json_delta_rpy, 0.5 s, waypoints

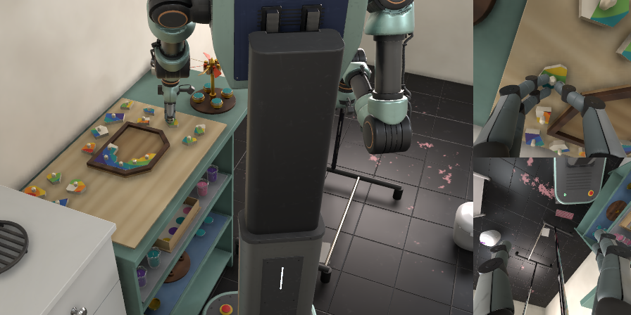R 259 -243 968, 0 0 -100, 0 100 0, 126, tips 0 -75 146, 12 74 147, -12 74 147. L 554 281 839, 4 8 -100, -100 1 -4, 5, tips 0 12 146, 12 -12 147, -12 -9 147. Base. Camera -1055 220 1955, 77 -9 -63, -10 -99 1

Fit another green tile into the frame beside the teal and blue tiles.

{"right": {"position": {"x": -0.2, "y": 0.0, "z": 0.0}}, "left": {"position": {"x": -23.6, "y": 17.0, "z": 36.1}, "rotation": {"roll": -0.4, "pitch": -0.5, "yaw": 6.1}, "grip": 0.00, "thumb": {"thumb_x": 0.0, "thumb_y": -4.2, "thumb_z": -1.9}, "index": {"index_x": 0.0, "index_y": 4.0, "index_z": -1.8}, "middle": {"middle_x": 0.0, "middle_y": 4.4, "middle_z": -1.3}}, "base": {"forward": 0.1, "left": 0.0, "turn_left": 0.0}}
